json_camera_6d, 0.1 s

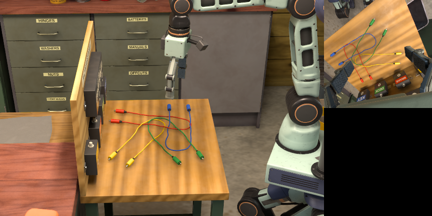R 43 -67 1624, -4 85 52, -28 50 -82, 131. Base. Camera 1043, 0 -86 -52
{"arm": {"position": [0.043, -0.067, 1.624], "rotation": [0.959, 0.177, -0.220, -0.280, 0.496, -0.822], "gripper": 0.131}, "base": [0.000, 0.000, 0.000]}

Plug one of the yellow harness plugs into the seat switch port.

{"arm": {"position": [0.011, -0.042, 1.640], "rotation": [0.991, 0.132, 0.004, -0.066, 0.519, -0.852], "gripper": 0.091}, "base": [0.000, 0.000, 0.000]}
